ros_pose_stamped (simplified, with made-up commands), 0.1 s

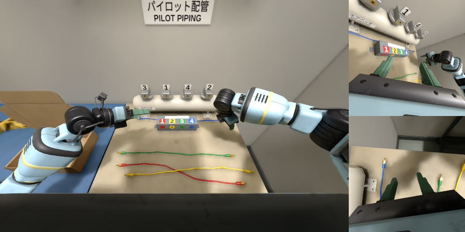R 532 -291 120, 14 -42 -90, -95 -32 1, 52. L 483 143 248, 56 -70 -44, -33 -68 65, 71. Base. Head 0 47. Camera 132 0 611, 68 0 -73, 0 -100 0
right_pose: {position: {x: 0.5321, y: -0.2913, z: 0.1201}, orientation: {x: 0.793, y: -0.566, z: 0.182, w: 0.134}}
right_gripper: {position: 0.0520}
left_pose: {position: {x: 0.4827, y: 0.1426, z: 0.2483}, orientation: {x: 0.849, y: -0.033, z: 0.346, w: 0.399}}
left_gripper: {position: 0.0715}
base: {forward: 0.0000, left: 0.0000, turn_left: 0.000}
head: {pan: 0.000, tilt: 0.821}

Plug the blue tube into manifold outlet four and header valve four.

right_pose: {position: {x: 0.5421, y: -0.2913, z: 0.1151}, orientation: {x: 0.793, y: -0.566, z: 0.182, w: 0.134}}
right_gripper: {position: 0.0470}
left_pose: {position: {x: 0.4952, y: 0.1544, z: 0.2332}, orientation: {x: 0.871, y: 0.036, z: 0.329, w: 0.362}}
left_gripper: {position: 0.0665}
